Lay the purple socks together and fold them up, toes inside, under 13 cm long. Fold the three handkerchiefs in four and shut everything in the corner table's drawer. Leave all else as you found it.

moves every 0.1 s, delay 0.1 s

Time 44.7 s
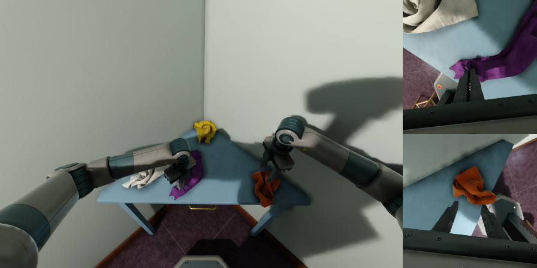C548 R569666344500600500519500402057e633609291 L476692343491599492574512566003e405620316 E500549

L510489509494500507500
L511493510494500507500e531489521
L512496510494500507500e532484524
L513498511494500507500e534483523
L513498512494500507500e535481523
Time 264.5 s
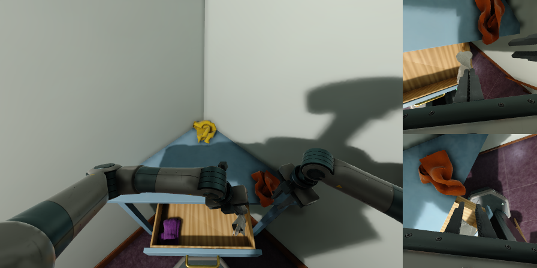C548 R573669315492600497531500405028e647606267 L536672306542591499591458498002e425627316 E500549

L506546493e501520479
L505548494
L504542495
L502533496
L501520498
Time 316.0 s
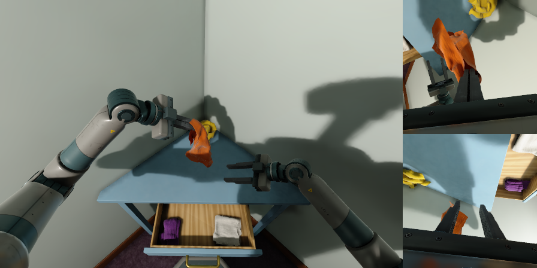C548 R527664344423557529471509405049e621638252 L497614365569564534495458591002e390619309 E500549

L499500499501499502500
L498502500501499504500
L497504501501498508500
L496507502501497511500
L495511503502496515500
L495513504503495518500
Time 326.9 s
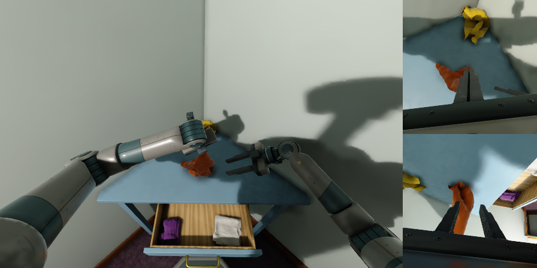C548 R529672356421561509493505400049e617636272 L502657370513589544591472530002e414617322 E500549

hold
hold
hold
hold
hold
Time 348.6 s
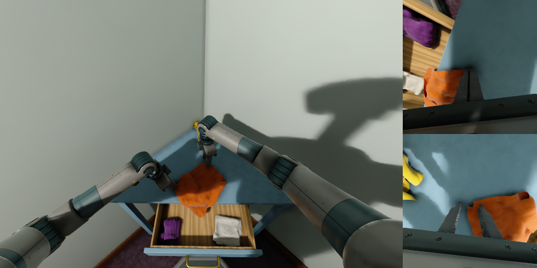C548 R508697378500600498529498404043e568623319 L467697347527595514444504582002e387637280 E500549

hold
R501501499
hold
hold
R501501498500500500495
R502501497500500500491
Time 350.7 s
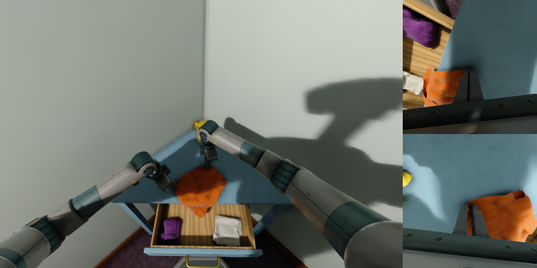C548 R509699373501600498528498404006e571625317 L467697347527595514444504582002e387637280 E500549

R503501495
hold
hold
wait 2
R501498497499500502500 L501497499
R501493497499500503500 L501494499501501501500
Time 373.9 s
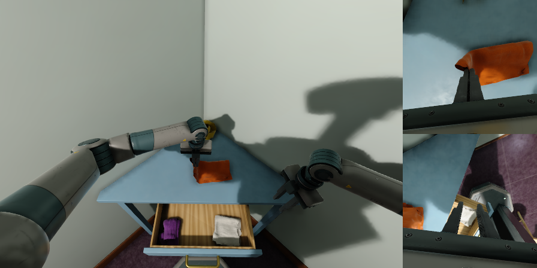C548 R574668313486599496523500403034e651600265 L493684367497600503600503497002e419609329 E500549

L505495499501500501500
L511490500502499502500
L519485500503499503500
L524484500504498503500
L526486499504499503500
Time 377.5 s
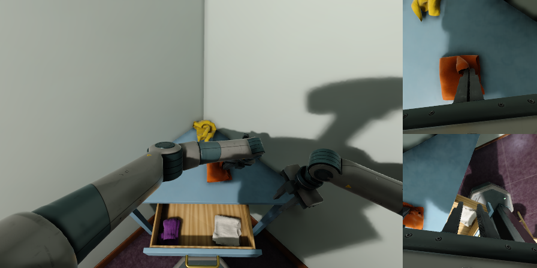C548 R573669313486599496523500403034e650600265 L531695369474594522596526504014e472610325 E500549

L500500500499500494514
L500499500499500493500
L500499499499500493500
L503499499499500493500
L505500499498499493500
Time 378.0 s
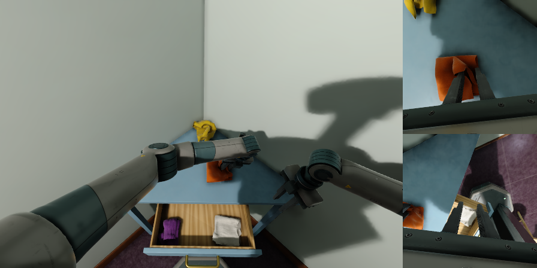C548 R573669313486599496523500403034e650600265 L532696369482596520598518504028e466611326 E500549

L511499500498500493500
L513500500498500494500
L516500500498500494500
L517499500499500493500
L518497499499500493500
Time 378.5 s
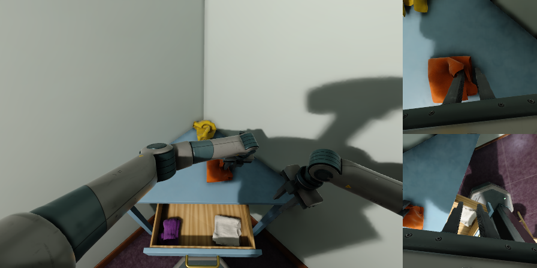C548 R574669313486599496523500403034e650600265 L537696369490598518599510504028e467611325 E500549

L517495499499500492500
L515492498499500493500
L512489499499500494503
L506485499498500496500
L500480499498500497505
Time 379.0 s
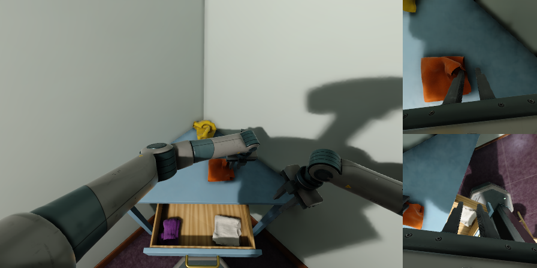C548 R574669313486599496523500403034e650600265 L543693369498599516600501504031e467611326 E500549

L493475498497500499500e490495506
L487471498497501499503
L483472498496501500500
L480476497496501500503
L475483497496501500500
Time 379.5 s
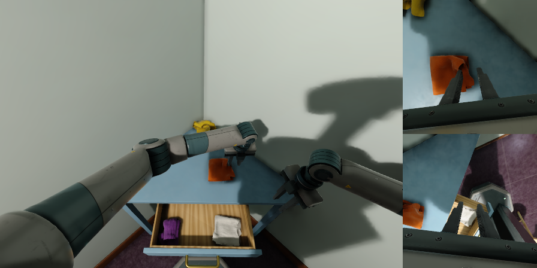C548 R574669313486599496523500403034e650600265 L539684369500599512600500503039e460609329 E500549

L470488496496501500505
L461493497496501500500
L455494496496501500504
L452496496496501500500
L453496497496501500500e458503500
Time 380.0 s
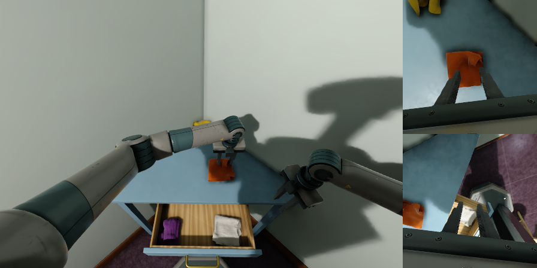C548 R574669313486599496523500403034e650600265 L525681368500600507600500502048e446608332 E500549

L460497497
L469498497
L481499498
L490499498499500500500
hold
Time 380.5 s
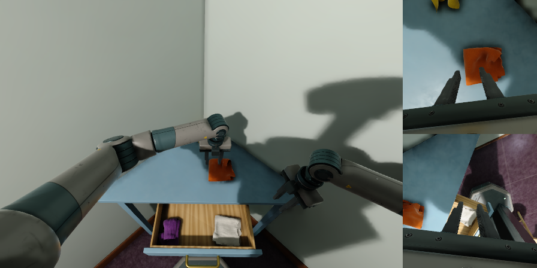C548 R574669313486599496523500403034e651600265 L514680368500600504600500501048e436609331 E500549

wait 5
L498499499
hold
hold
hold
L499504500500501499500
L498510500500502497496
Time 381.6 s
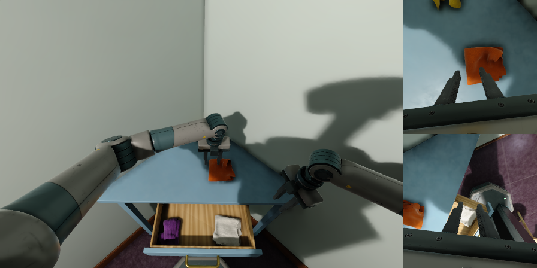C548 R574669313486599496523500403034e651600265 L513680368500600504600500501048e435609331 E500549

L496519500499503495500
L495526500499504494496
L495529499499504494500
L496528500499503495500
L497525499499502496500
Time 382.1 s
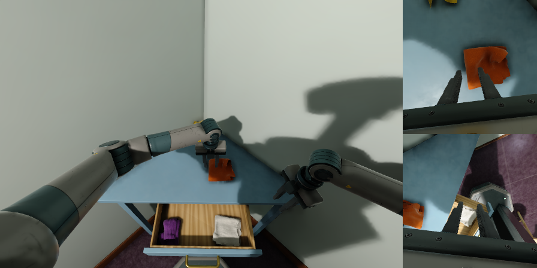C548 R574669313486599496523500403034e651600265 L512690368507600502600493496041e432613329 E500549

L498521499
L499518499
L499515499
L499512499
L499508499
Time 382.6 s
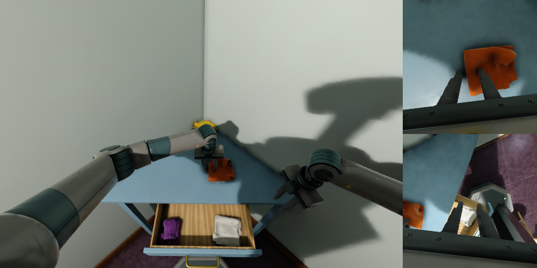C548 R574669313486599496523500403034e651600265 L512697368509600501600491496041e432616327 E500549

L499505499
hold
hold
hold
L501502499500500500495
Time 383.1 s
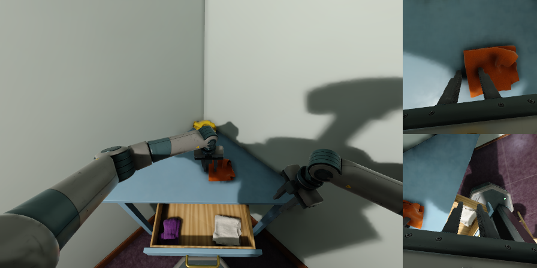C548 R574669314486599496523500403034e651600265 L512698368508600501600492496041e433616327 E500549

L502502499500500500490
L505501499
L506501499501500499493
L507501499501500498500
L506501499501500498494
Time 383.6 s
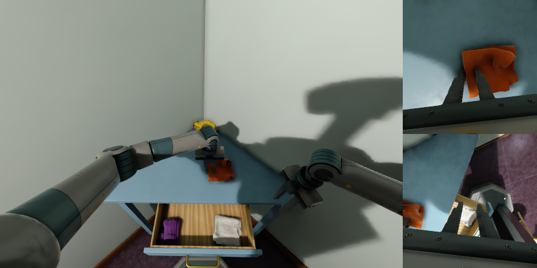C548 R574669314486599496523500403034e651600265 L512698368507600501600493496026e434616327 E500549

L506501498
L506501498500500499491
L506501498
L505501499500500499495
L504501499
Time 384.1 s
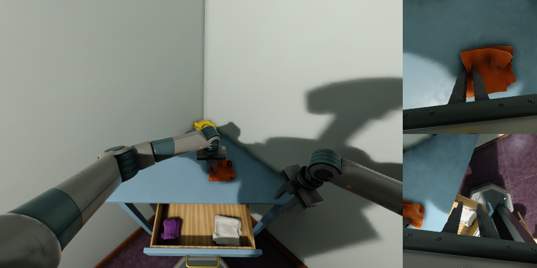C548 R574669313486599496523500403034e651600265 L515698368508600501600492495011e436616327 E500549

L503501499500500499495e505504497
L503501498
L503501498500500500495
L503501498500500500495
L503502499500500500495
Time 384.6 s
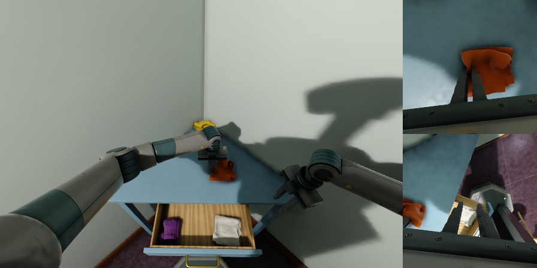C548 R574669314486599496523500403034e651600265 L516698368509600501599491495009e437617326 E500549

L502502499
hold
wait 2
L499499498500500499500
L499496498500500497500
L499491498500500495500
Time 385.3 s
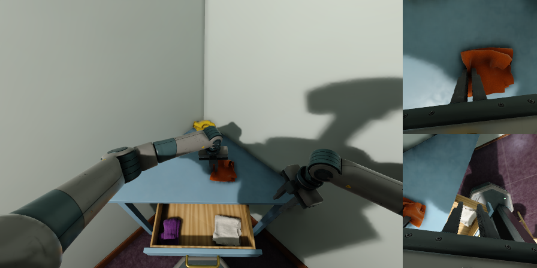C548 R574669314486599496523500403034e651600265 L517698368510600501599491495009e437617326 E500549

L498486498500500492500
L498481498500500490500
L497478497500500489500
L498477496500500489500
L498477494499499490500
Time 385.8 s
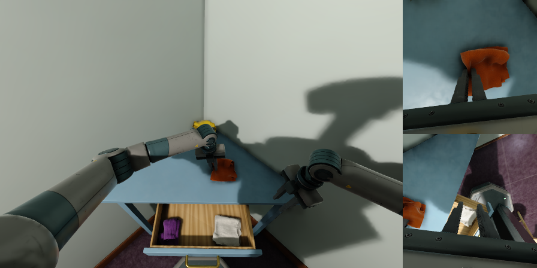C548 R574669313486599496523500403034e651600265 L516693367520598501598480495009e428617325 E500549

L498476493499499490500
L498474491498499490500
L498473489498499490500
L498472487498500490500
L498472485499500491500
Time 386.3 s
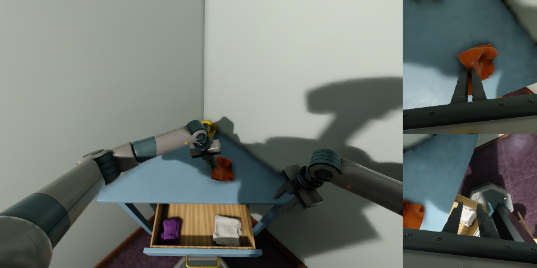C548 R574669313486599496523500403034e651600265 L516683364533594500594467497009e418617324 E500549

L497471484499500493500e480502493
L496471480499500495500e481501493
L494471476499500496500
L492473470500500497500
L490478466
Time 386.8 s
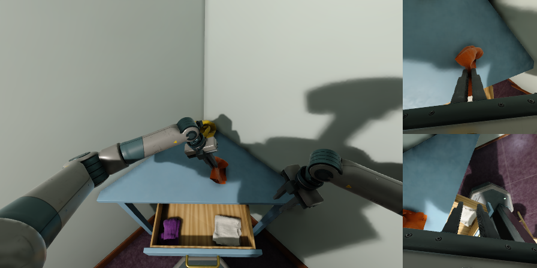C548 R574669313486599496523500403034e651600265 L515672357541591499591459497009e410617321 E500549

L490485461
L489492457
L489497453
L489499449
L489500445
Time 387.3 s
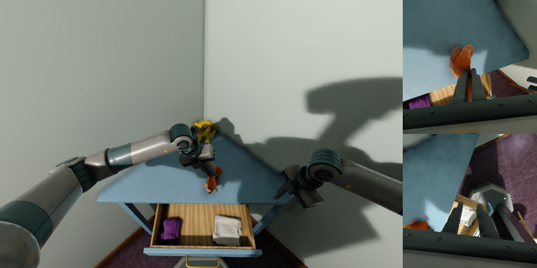C548 R574669313486599496523500403034e651600265 L511668342542591499591458498009e402619316 E500549

L489500443
L489500443e485515477
L489501444
L490501448
L491501454
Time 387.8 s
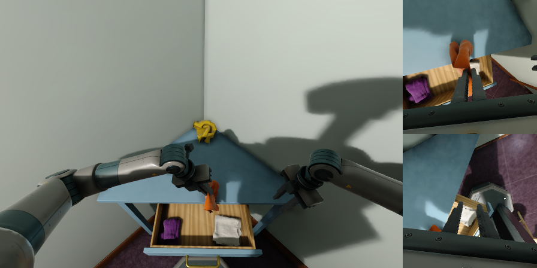C548 R574669314486599496523500403034e651600265 L507668321542591499591458497009e396625307 E500549

L492501463
L493503470
L494508479
L495516485
L496528489
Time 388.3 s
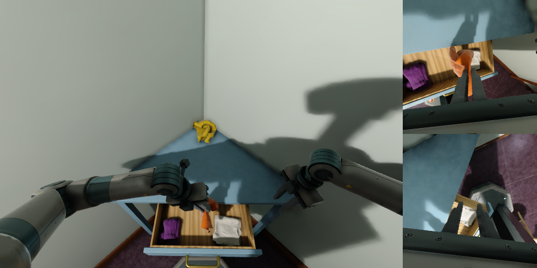C548 R574669314486599496523500403034e651600265 L504670308542591499591458497009e393628302 E500549

L496538492
L496545493
L496546495
L497540495
L498531496
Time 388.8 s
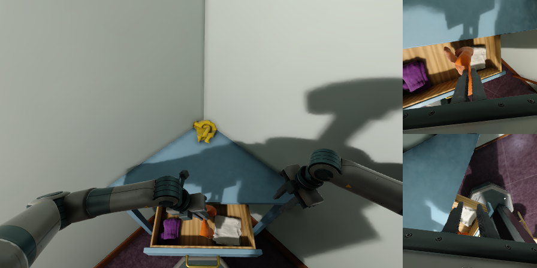C548 R574669314486599496523500403034e651600265 L503685306542591499591458497009e391632294 E500549

L499518498
L499509498
hold
hold
hold
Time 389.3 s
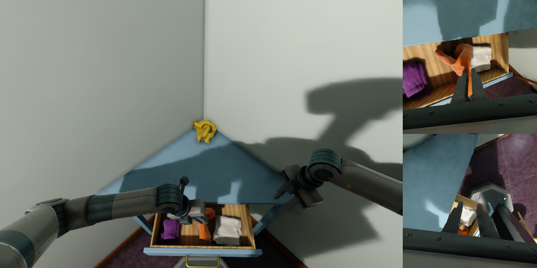C548 R574669314486599496523500403034e651600265 L503691305542591499591458497009e391633292 E500549

hold
hold
hold
hold
hold
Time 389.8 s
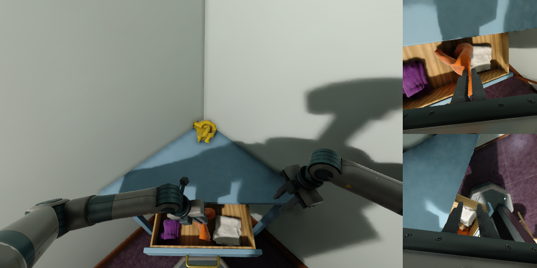C548 R574669314486599496523500403034e651600265 L503691305542591499591458497009e391633292 E500549

hold
Le502506491
Le504512483
Le506516477
Le506514481
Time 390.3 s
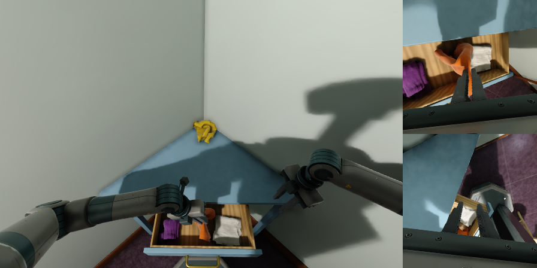C548 R574669314486599496523500403034e651600265 L503691305542591499591458497009e392636288 E500549

hold
hold
hold
hold
hold
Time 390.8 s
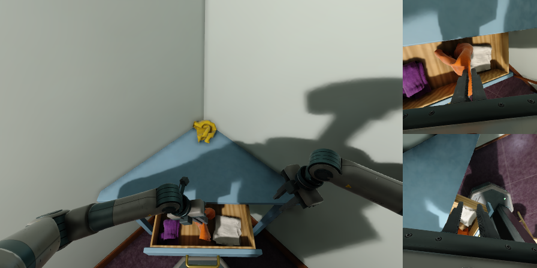C548 R574669314486599496523500403034e651600265 L503691305542591499591458497009e393638285 E500549

L496493499500500501500
L492486499500500502500
L486476500500500505500
L480470499500500507500
L476469499500500508500
L472473499500500509500
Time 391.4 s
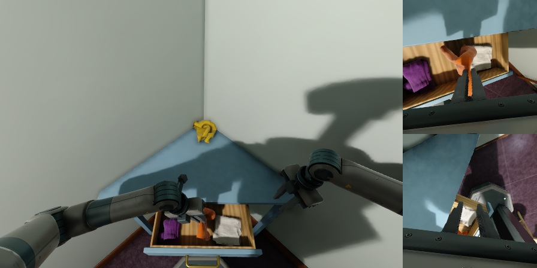C548 R574669314486599496523500403034e651600265 L499684305537593499593463498009e391635289 E500549

L467482499500500509500
L462490500500500509500
L453496500499500509500e473484497
L445499500499501508500
L437500500498501508500
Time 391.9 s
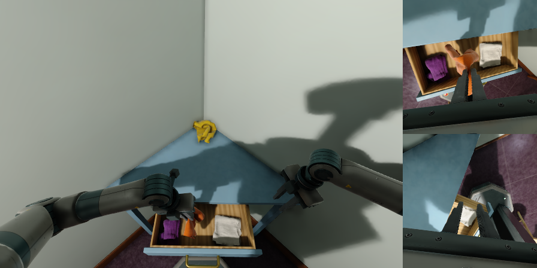C548 R574669314486599496523500403034e651600265 L485679306526596499596474498009e384629291 E500549

L432500500498501508500
L429500500498500508500
L428500500498500509500
L430501500498500509500
L433500501499500508500
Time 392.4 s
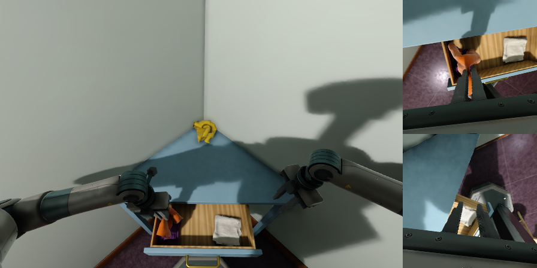C548 R574669314486599496523500403034e651600265 L459679306516599497599484497009e365616285 E500549

L440501500499500507500
L447501500499500507500
L458501500499500507500
L470502500499500506500
L481506500500500506500
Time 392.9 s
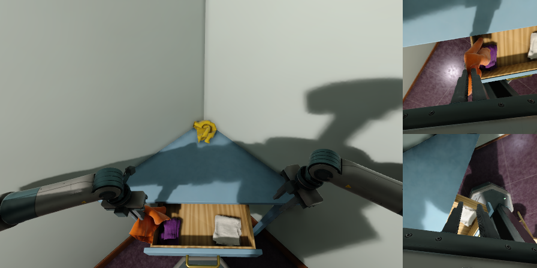C548 R574669314487599496523500403034e651600265 L436680307505600495600495497008e354606279 E500549

L490513499500500505500
L495522499500500504500
L498530499501500504500
L498536499
L499537499502500503500
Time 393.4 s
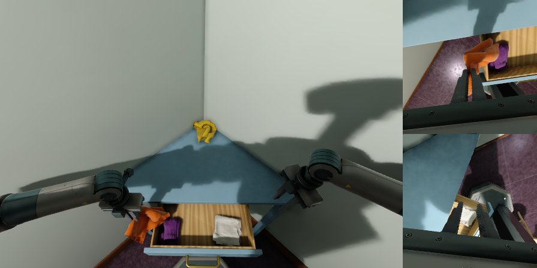C548 R574669314486599496523500403034e651600265 L434687307500600495600500497008e356609279 E500549

L499533499
L500527499501500503500
L504519499501500503500
L509511499501500504500
L518507499502500504500
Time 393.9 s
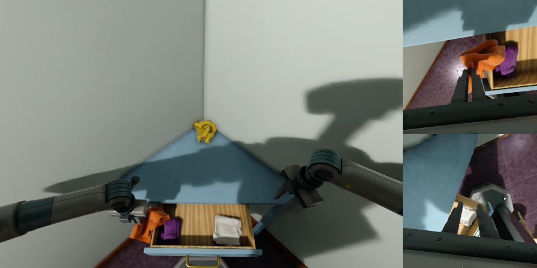C548 R574669314487599496523500403034e651600265 L434699307496600496600504497008e360615278 E500549

L527504498502500504500
L535503499502501504500
L540502499502500504500
L543502499501500504500e544532517
L545502498501500504500
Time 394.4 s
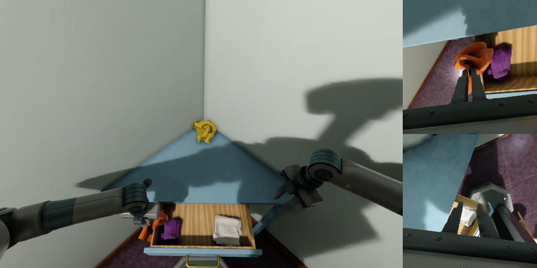C548 R574669314487599496523500403034e651600265 L445701307491600499600509497008e373625284 E500549

L543501498501500503500
L538501498502501503500e539518520
L530500499e530509521
L522500499e522502519
L512500499500500501500e513500513
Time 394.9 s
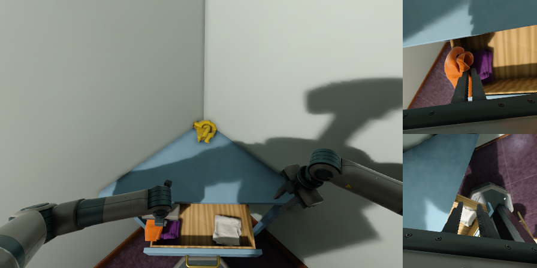C548 R574669314486599496523500403034e651600265 L460701306486599500599514497008e387632291 E500549

Le506499507
hold
hold
L500499499
hold
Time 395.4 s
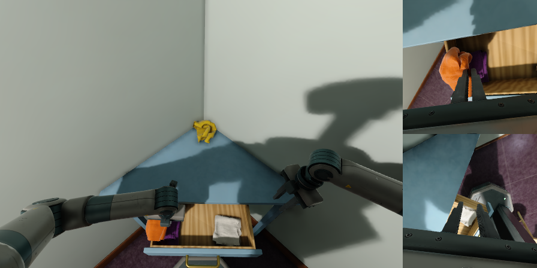C548 R574669314486599496523500403034e651600265 L463701306486599500599514497008e389632292 E500549

hold
hold
L504501499e504499505
L509502499500500501500e510499511
L517505499500500502500e520499519
L524507499500500503500e529499526
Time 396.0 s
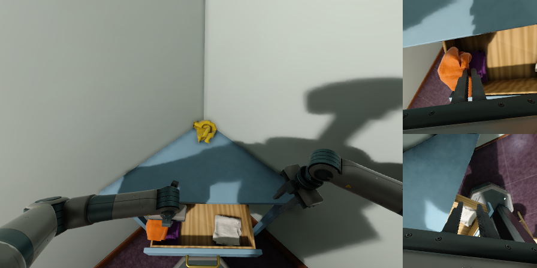C548 R574669314486599496523500403034e651600265 L465702306485599500599515497008e392632295 E500549

L531509499500500504500e538498533
L535510499501500504500e545495537
L536511499500500505500e548494536
L535512499500500505500e549493533
L532513499500500505500e548494528
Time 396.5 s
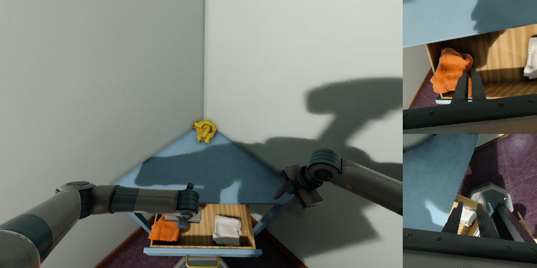C548 R574669314486599496523500403034e651600265 L478706306479598500598521497008e408631307 E500549

L530514499500500504500e546494524
L528515499501500504500e543498516
L527515499500500504500
L526515498500500504500
L525515498500500503500
